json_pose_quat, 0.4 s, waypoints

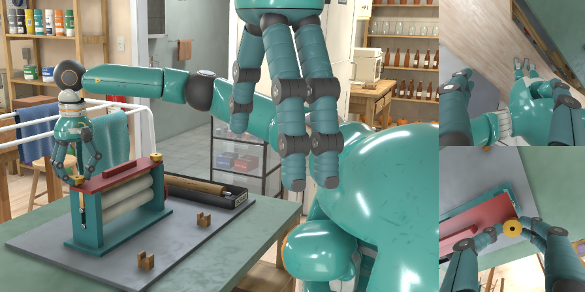R 490 -548 1053, 0 0 -100, 91 42 0, 26, tips 0 -23 145, 12 20 146, -12 21 146. L 316 195 1326, 0 0 -100, 0 -100 0, 126, tips 0 75 145, 12 -74 147, -12 -74 147. Base. Camera 449 521 1416, -26 -93 -27, -96 27 1
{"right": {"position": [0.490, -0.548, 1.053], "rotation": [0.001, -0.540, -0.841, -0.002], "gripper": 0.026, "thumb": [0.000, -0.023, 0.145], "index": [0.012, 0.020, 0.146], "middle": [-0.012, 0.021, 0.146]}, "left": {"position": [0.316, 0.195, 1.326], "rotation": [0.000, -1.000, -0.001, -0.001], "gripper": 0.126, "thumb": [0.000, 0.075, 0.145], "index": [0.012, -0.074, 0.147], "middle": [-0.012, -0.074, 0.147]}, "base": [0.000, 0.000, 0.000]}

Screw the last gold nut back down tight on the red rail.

{"right": {"position": [0.491, -0.548, 1.053], "rotation": [0.001, -0.283, -0.959, -0.002], "gripper": 0.033, "thumb": [0.000, -0.025, 0.145], "index": [0.012, 0.023, 0.146], "middle": [-0.012, 0.024, 0.146]}, "left": {"position": [0.316, 0.195, 1.325]}}
